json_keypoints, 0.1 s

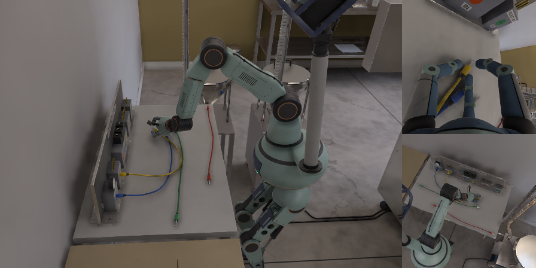R 530 -208 881, 49 -68 -55, -53 -73 42, 30, tips 0 -23 147, 20 12 147, -20 11 147. Base. Camera 437 1266 1856, -7 -82 -57, -100 7 2
{"arm": {"points": [471.3, -126.5, 946.8, 543.7, -189.5, 870.6, 517.1, -225.9, 891.7], "thumb": [0.0, -22.9, 146.8], "index": [19.6, 11.6, 146.9], "middle": [-19.8, 11.5, 146.9]}, "base": [0.0, 0.0, 0.000]}

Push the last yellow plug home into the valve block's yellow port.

{"arm": {"points": [480.4, -121.7, 946.8, 555.9, -180.8, 870.5, 531.2, -218.7, 891.8], "thumb": [0.0, -23.5, 146.9], "index": [19.7, 11.8, 146.8], "middle": [-20.4, 11.9, 146.9]}, "base": [0.1, 0.0, 0.000]}
